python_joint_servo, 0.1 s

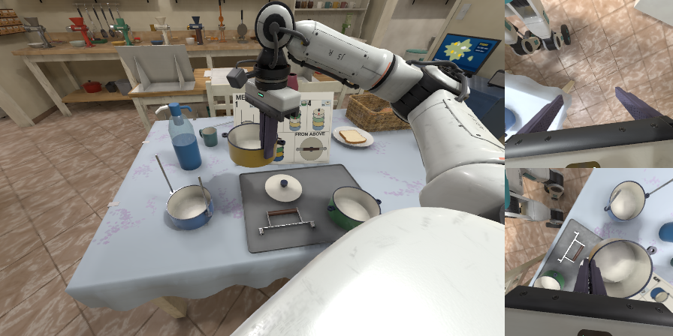R joints 97 62 -76 107 -80 109 -38, 416 -309 1020, -1 0 -100, 100 -7 -1, 4. L joints 104 75 -86 106 99 -106 32, 401 400 1008, 0 0 -100, 0 100 0, 128. Torso joints 330. Base. Head -37 42. Camera 137 -51 1306, 59 -45 -67, -60 -80 0
right.servo_j([1.699, 1.075, -1.324, 1.868, -1.392, 1.900, -0.669])
right.gripper.move(0.004)
left.servo_j([1.817, 1.309, -1.496, 1.842, 1.720, -1.854, 0.558])
left.gripper.move(0.128)
torso.move(0.330)
base.move(0.000, 0.000, 0.000)
head.move(-0.647, 0.733)

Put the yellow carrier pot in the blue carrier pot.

right.servo_j([1.838, 0.938, -1.434, 1.809, -1.325, 1.867, -0.520])
right.gripper.move(0.000)
left.servo_j([1.816, 1.311, -1.497, 1.843, 1.720, -1.852, 0.558])
head.move(-0.646, 0.733)
